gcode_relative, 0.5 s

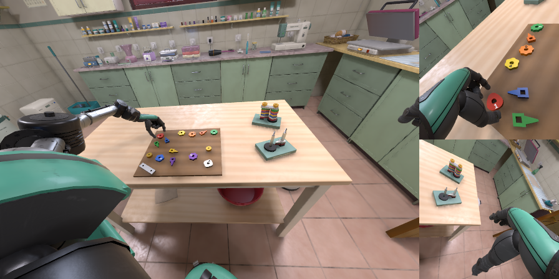R 417 -107 1144, 0 0 -100, 100 0 0, 96, tips 15 -12 123, 21 106 124, 4 106 125, -13 107 122, -28 104 102. L 462 652 835, 0 -26 -97, -100 4 -1, 33, tips 15 -14 124, 15 -80 126, 6 -43 74, -10 -40 66, -21 -39 59. Base. Head 34 34. Camera 134 50 1291, 60 46 -65, 56 -83 -8

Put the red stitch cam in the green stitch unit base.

T2 G91 G1 X1.1 Y-0.9 Z-11.0
